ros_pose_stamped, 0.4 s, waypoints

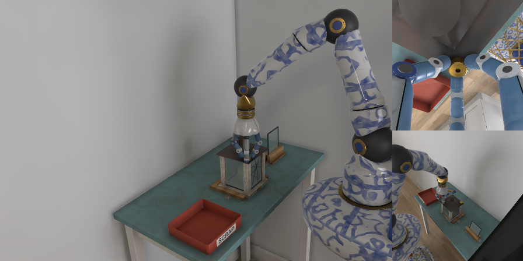R 450 45 169, 0 0 -100, -100 -5 0, 23, tips 0 -19 146, 17 9 147, -18 9 147. Base. Camera -167 1001 773, 61 -69 -40, -77 -64 -7
pose: {position: {x: 0.4505, y: 0.0453, z: 0.1686}, orientation: {x: 0.724, y: -0.690, z: -0.001, w: 0.000}}
gripper: {position: 0.0227}
thumb: {thumb_x: 0.0000, thumb_y: -0.0190, thumb_z: 0.1461}
index: {index_x: 0.0170, index_y: 0.0093, index_z: 0.1465}
middle: {middle_x: -0.0176, middle_y: 0.0089, middle_z: 0.1470}
base: {forward: 0.0000, left: 0.0000, turn_left: 0.000}

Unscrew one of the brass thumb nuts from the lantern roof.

pose: {position: {x: 0.4502, y: 0.0461, z: 0.1708}, orientation: {x: 0.659, y: -0.753, z: -0.002, w: 0.000}}
gripper: {position: 0.0282}
thumb: {thumb_x: 0.0000, thumb_y: -0.0213, thumb_z: 0.1461}
index: {index_x: 0.0193, index_y: 0.0108, index_z: 0.1465}
middle: {middle_x: -0.0189, middle_y: 0.0105, middle_z: 0.1464}
base: {forward: 0.0001, left: 0.0000, turn_left: -0.001}
